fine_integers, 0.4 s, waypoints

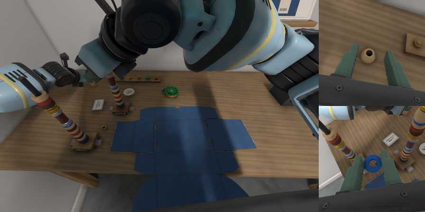R 477 120 1091, 38 66 -65, 87 -50 1, 29. L 789 318 861, 76 -4 -64, -6 -100 -1, 43. Base. Head -6 49. Camera 208 -8 1259, 66 -7 -75, -10 -99 0
47730,11983,109130,-21873,-12719,-10117,2890,78895,31825,86064,28292,-894,13160,4318,0,0,0,-1011,8506

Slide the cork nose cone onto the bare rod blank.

43558,21521,113235,-20072,-14489,-9341,2521,78875,31725,86178,28288,-893,13164,4317,3,-6,1,-1015,8490
